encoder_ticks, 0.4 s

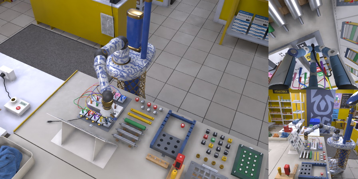R joints 0 68 53 60 -55 72 99, 629 224 908, 4 -4 -100, 62 -78 6, 8, tips 0 -12 146, 10 6 146, -10 6 146. Torso joints 574. Base. Camera 1518 870 2382, -62 -31 -72, -49 87 4
2051,2827,2648,2735,1426,2871,3176,8,0,-12,146,10,6,146,-10,6,146,574,0,0,2048

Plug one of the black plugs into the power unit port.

2049,2830,2650,2737,1421,2871,3181,0,0,5,138,-9,-6,132,11,-6,132,574,0,0,2048
